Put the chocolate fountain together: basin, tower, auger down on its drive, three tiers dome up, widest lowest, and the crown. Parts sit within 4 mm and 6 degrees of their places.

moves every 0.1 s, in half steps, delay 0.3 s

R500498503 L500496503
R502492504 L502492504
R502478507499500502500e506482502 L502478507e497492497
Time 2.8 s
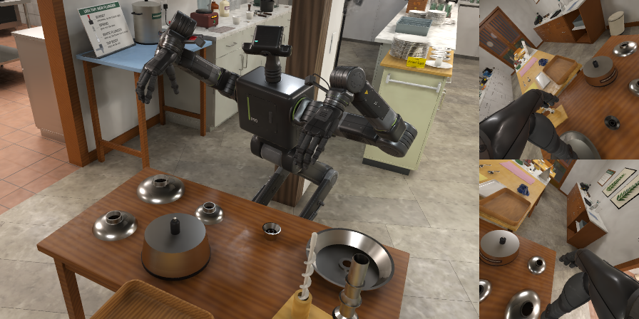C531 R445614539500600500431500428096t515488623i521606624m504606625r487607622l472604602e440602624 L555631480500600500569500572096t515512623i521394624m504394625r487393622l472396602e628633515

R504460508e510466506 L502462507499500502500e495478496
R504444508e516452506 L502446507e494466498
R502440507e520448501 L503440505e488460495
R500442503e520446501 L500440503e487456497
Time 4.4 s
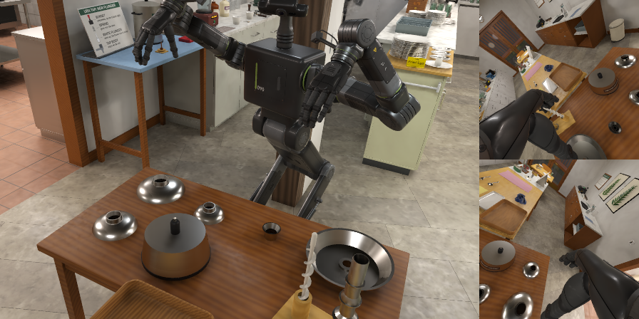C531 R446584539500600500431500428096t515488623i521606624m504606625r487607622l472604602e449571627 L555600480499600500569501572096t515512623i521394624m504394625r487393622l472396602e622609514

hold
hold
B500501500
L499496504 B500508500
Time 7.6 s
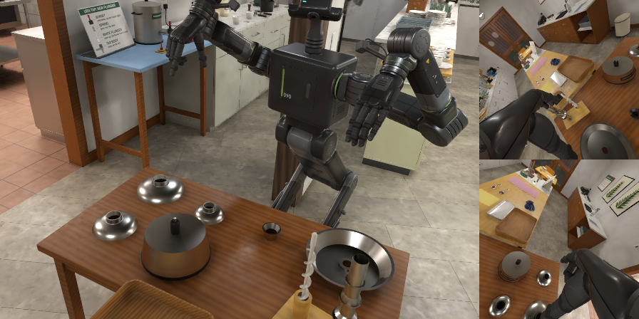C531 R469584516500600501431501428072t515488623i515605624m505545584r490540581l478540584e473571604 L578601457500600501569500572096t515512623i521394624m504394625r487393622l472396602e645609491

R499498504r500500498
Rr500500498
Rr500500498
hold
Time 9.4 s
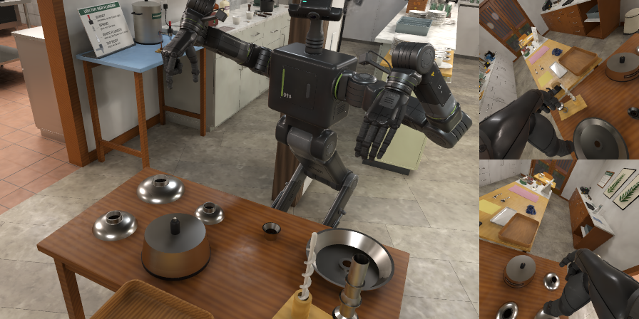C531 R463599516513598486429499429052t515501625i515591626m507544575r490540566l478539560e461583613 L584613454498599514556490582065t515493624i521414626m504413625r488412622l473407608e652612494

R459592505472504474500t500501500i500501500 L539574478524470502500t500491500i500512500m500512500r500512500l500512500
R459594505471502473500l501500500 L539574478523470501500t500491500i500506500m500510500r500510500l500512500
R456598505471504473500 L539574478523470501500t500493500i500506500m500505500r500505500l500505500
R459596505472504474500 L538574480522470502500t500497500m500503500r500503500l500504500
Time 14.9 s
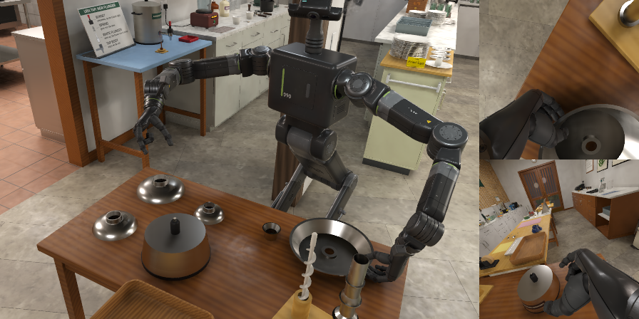C531 R444648516550565443425500434050t515503625i515591625m507544574r490540566l479539559e450626637 L601708454440554559469416546015t515469625i521437626m504439625r488437622l472435609e659629500

Lt500495500i500502500m500498501r500505500l500505500
Lt500495499i500503499m500501500r500507500l500507500
Lt501485494i499509496m500503498
Lt503475489i499514494m500507497
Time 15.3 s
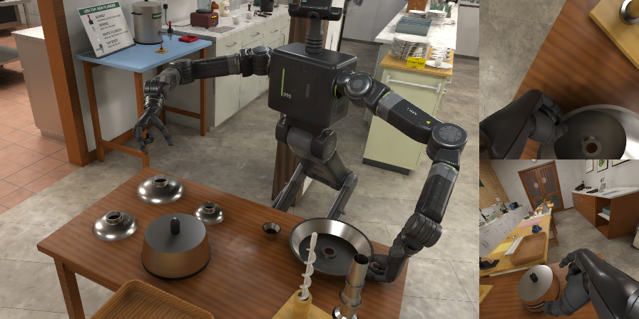C531 R444648516550565443425500434050t515503625i515591625m507544574r490540566l479539559e450626637 L601709454440554559469417546005t515464625i521443626m504445625r488444622l472441609e659629500

Lt503473487i499516493m500508496
Lt503474488
L500494503t503475488
L500478503
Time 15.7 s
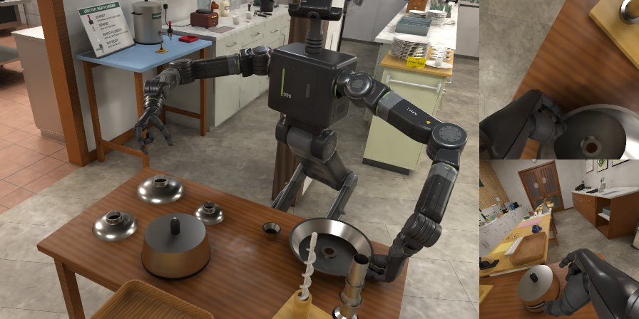C531 R444648516550565443425500434050t515503625i515591625m507544574r490540566l479539559e450626637 L601709455440554559469417546002t515461624i521444625m504445625r488450622l472448609e659629500

L496456502
L483430501
L465418504502496501500
L435424506502490501500
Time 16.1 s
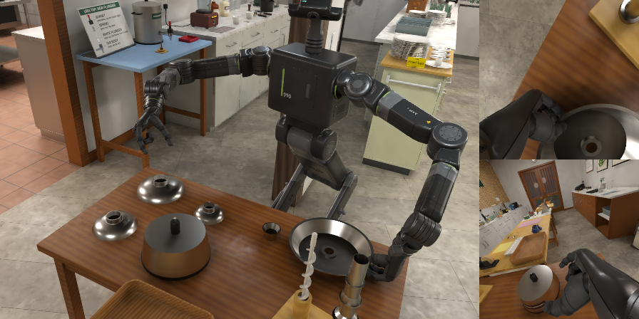C531 R444648515550565443425500434050t515503625i515591625m507544574r490540566l479539559e450626637 L601707455440555558469417546002t516461624i521444625m503444625r488450622l472448609e660627501

L409442509503488503500
L393456509502486504500
L393458509502486504500e462512476
L392458511503486503500e454514474
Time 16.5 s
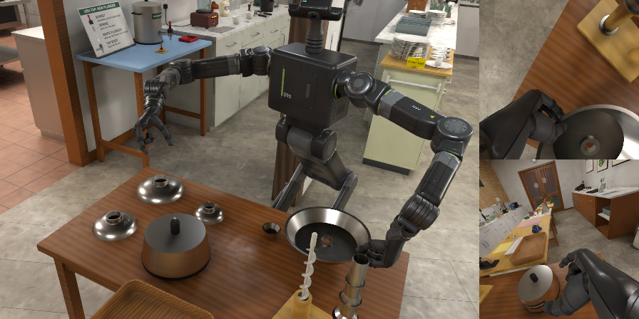C531 R444647516550565443425500434050t515503625i515591625m507544574r490540566l479539559e450626637 L591694455438556555466418545002t516461624i521444625m503444625r488450622l472448609e659625500

L393456512503486503500
L393458512502484504500t502476489
L394458511502484504500
L393456509502484504500
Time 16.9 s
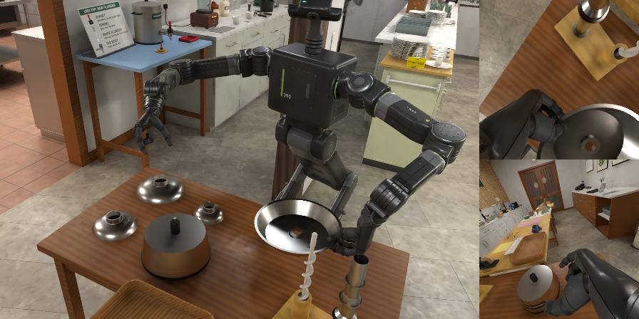C531 R444648516550565443425500434050t515503625i515591625m507544574r490540566l479539559e450626637 L569686456433555549462417541002t516461624i521443625m503444625r488450622l472448609e650628495

L394458511502486504500
L394458511502486504500
L393458512502486504500
L394458511502486504500
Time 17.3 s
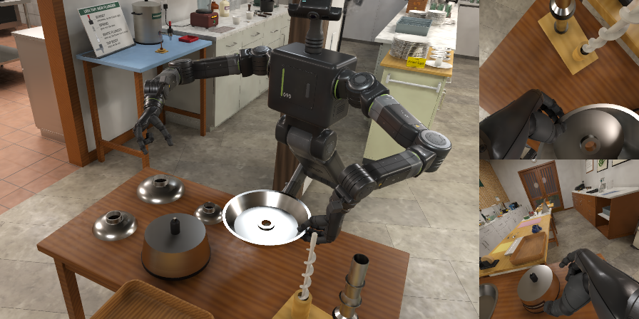C531 R444648516550565443425500434050t515503625i515591625m507544574r490540566l479539559e450626637 L547678458428555542458417536003t516461624i521443625m503444625r488450622l472448609e636632490

L394458511500486503500
L394458511500484503500
L393458512500484503500e399482493
L394460511500484503500
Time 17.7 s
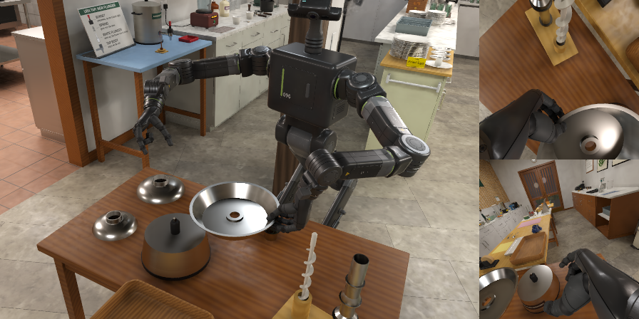C531 R444648516550565443425500434050t515503625i515591625m507544574r490540566l479539559e450626637 L525671459424554535455416532003t516461624i521444625m503444625r488450622l472448609e618632486

L397466510500486503500
L407482511500488506500t501476489m501509496
L424500509500490506500
L456514505
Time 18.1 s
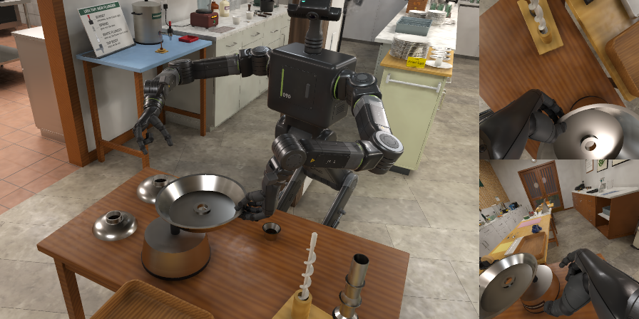C531 R444648516550565443425500434050t515503625i515591625m507544574r490540566l479539559e450626638 L503663461421555526451417527002t516461624i521444625m503444625r488450622l472448609e598628486

L483520501500496503500
L501516498
L504504501
hold
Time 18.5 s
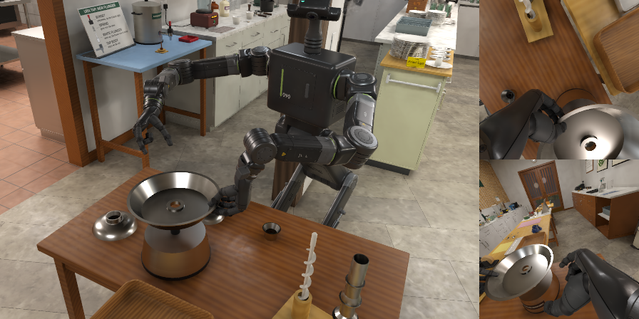C531 R443648516551564443425500434050t515503625i515591625m507544574r490540566l479539559e450626638 L489664462419554522450417524002t515461624i521444625m503444625r488450622l472448609e587629489

hold
hold
L504502501501500508500
L506510500500500513500
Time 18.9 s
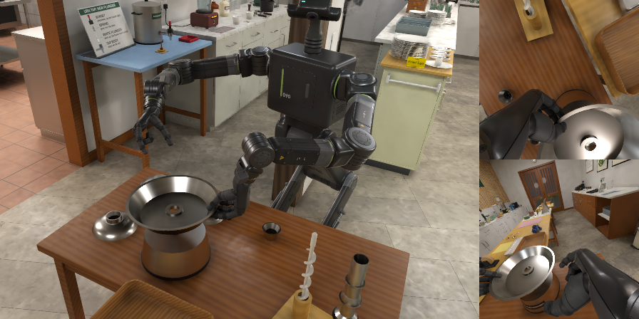C531 R444648516550565443425500434050t515503625i515591625m507544574r490540566l479539559e450626638 L490666462419555521450417524003t515461624i521444625m503444625r488450622l472448609e587629489

L506524500
L504532501
L503534503
L502530501
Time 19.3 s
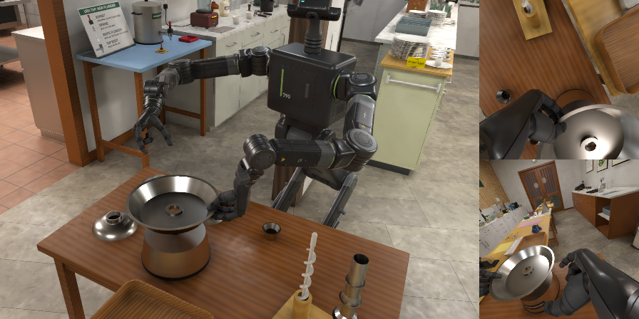C531 R444648516551565443425500434050t515503625i515591625m507544574r490540566l479539559e450626638 L490668462417552521453415524003t515461624i521444625m503444625r488450622l472448609e590632489

L502524501
L503524503t500476489m501510495
L503526503e500508500
L502530501
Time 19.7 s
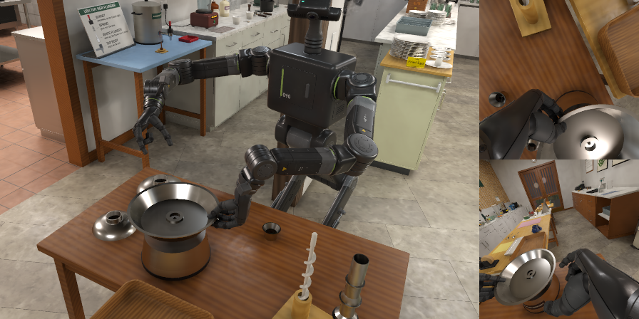C531 R444648516551565443425500434050t515503625i515591625m507544574r490540566l479539559e450626638 L490676462417551521454415524003t515461624i521444625m503444625r488450622l472448609e590635490

L503530500
L504526501
L503514503r500503498
hold
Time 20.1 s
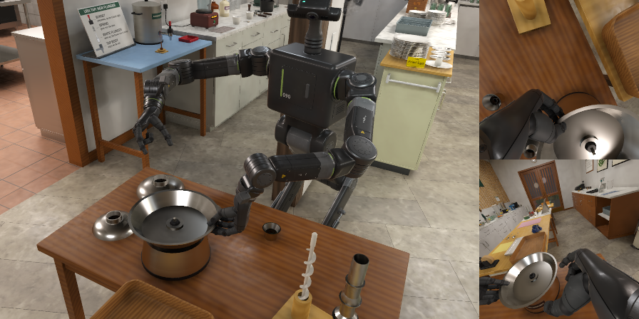C531 R444648516551565443425500434050t515503625i515591625m507544574r490540566l479539559e450626638 L490682462417551521454415524003t515461624i521444625m503444625r488449622l472448609e590637490

L502496501
hold
hold
hold
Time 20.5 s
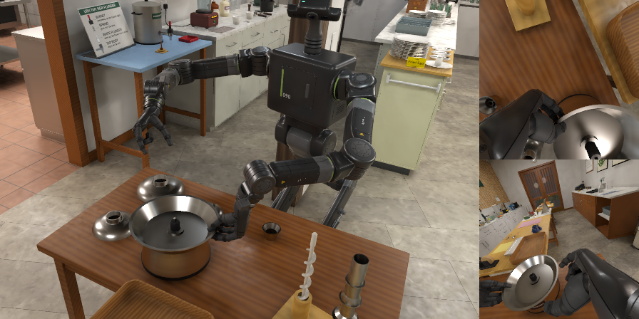C531 R444648516551565443425500434050t515503625i515591625m507544574r490540566l479539559e450626638 L490685462417551521454415524003t515461624i521444625m503444625r487451621l472448609e590639491

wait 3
L503496500499500502500t500488496i499508497m501505498r500501500
Lt501500500i500501500m500501500r500501500
Lt500501500i500499500m500499500r500499500l500499500
Lt500501500i500499500m500498500r500498500l500498500
L503498503502500501500t499501500i500498500m500497500r500497500l500497500
Lt500502500i500498500m500497500r500497500l500496500
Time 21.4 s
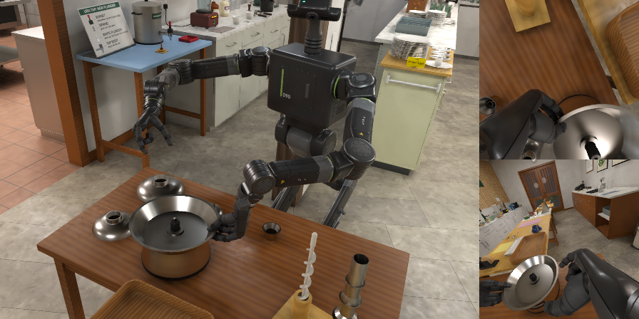C531 R444648516551565443425500434050t515503625i515591625m507544574r490540566l479539559e450626638 L490685461417552520453415525005t516463624i521443626m503444625r487451621l472448609e590638491

Lt500507500i500493499m500493500r500493499l500491500
L502500501t500507500i500494499m500495500r500488500l500488500
Li500496500r500488501
Lm501499500
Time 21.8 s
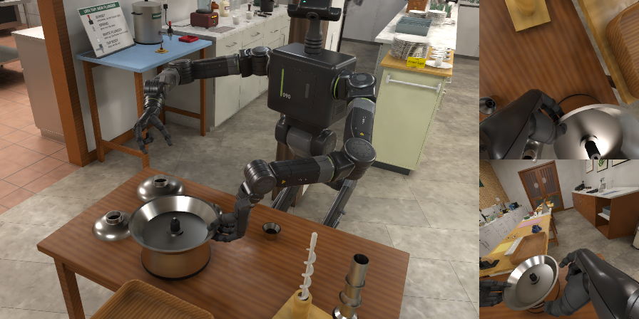C531 R444648516551565443425500434050t515503625i515591625m507544574r490540566l479539559e450626638 L490685462416551521454415524010t515465624i521439626m503440625r487447621l472444609e590639491

L508488499t500501500
L520470498i500501500
L533452491
L546442486497502500500
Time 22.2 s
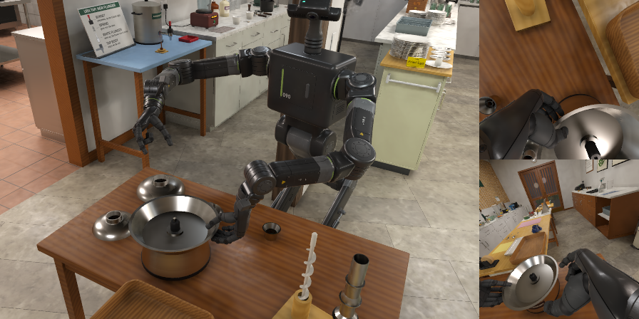C531 R444648516551565443425500434050t515503625i515591625m507544574r490540566l479539559e450626638 L490685462417551521454415524021t515471624i521434626m504435625r487435621l472433609e591639490

L560438475490506499500
L574440465480510499500
L584444456474512499500
L590444452472512500500e580470489
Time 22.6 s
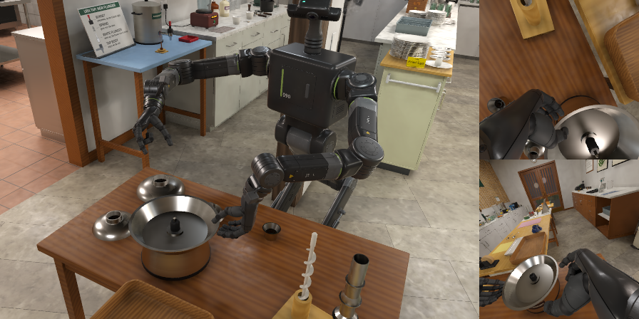C531 R444648516551564443425500434050t515503625i515591625m507544574r490540566l479539559e450626638 L497676459417551521454415526021t515471624i521435626m504435625r487434622l472433609e599635487

L588446454473512498500e576468493
L587448453473514498500e574472499
L587448453473514498500e573476504
L587448453472512500500
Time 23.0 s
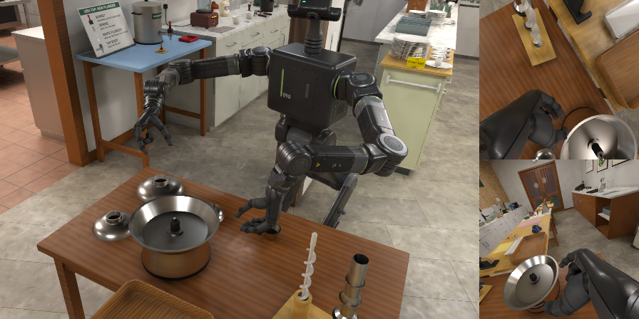C531 R444648516551565443425500434050t515503625i515591625m507544574r490540566l479539559e450626638 L514665450419555517456422544021t515471624i521435626m504435625r487434622l472433609e615629485

L588446451472512500500
L587448453472514500500
L587448453472514500500
L587450456473512498500
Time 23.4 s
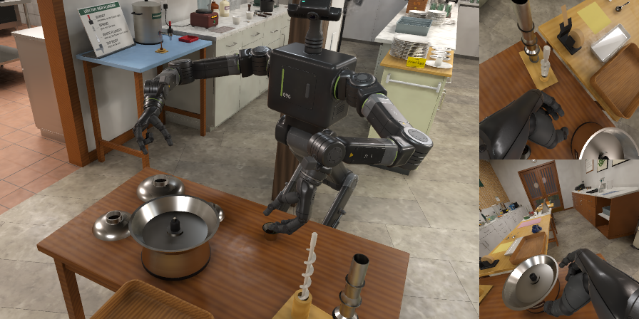C531 R444648516551565443425500434050t515503625i515591625m507544574r490540566l479539559e450626637 L532655440421559514460433562021t515471624i521435626m504435625r487434622l472433609e630624487

L587448453473512498500
L585448451472512500500
L585448446470512498500
L584450443470512498500
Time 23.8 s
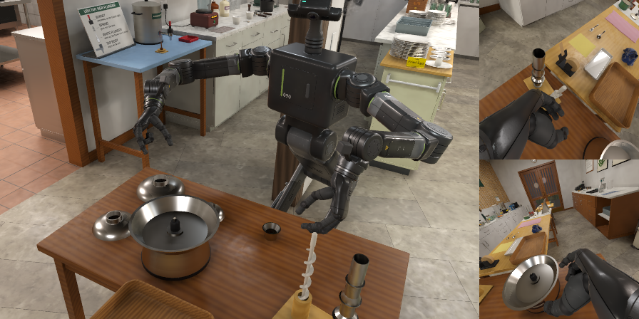C531 R444648516550565443425500434050t515503625i515591625m507544574r490540566l479539559e450626637 L550645429422562509467447578021t515471624i521435626m504435625r487434622l472433609e643621490

L580450439472514500500
L577454437472512500500e521484510
L574454434470512498500
L571458434470514498500
